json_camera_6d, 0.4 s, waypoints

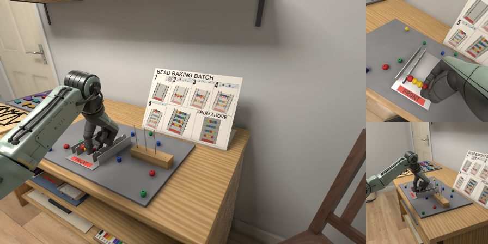R -315 95 678, -34 91 22, 38 -8 92, 4, tips 20 40 149, 22 72 151, 8 54 76, -13 51 67. Base. Camera 1208, 1 -89 -45
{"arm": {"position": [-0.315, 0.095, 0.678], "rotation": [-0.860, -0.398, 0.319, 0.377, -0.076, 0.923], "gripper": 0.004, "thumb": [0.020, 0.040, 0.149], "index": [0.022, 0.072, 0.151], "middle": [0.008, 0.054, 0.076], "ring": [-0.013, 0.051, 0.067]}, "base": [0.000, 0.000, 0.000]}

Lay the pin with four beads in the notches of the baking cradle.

{"arm": {"position": [-0.314, 0.100, 0.679], "rotation": [-0.857, -0.411, 0.310, 0.371, -0.076, 0.925], "gripper": 0.000, "thumb": [0.021, 0.051, 0.145], "index": [0.023, 0.061, 0.147], "middle": [0.008, 0.054, 0.077], "ring": [-0.013, 0.051, 0.067]}, "base": [0.000, 0.000, 0.000]}
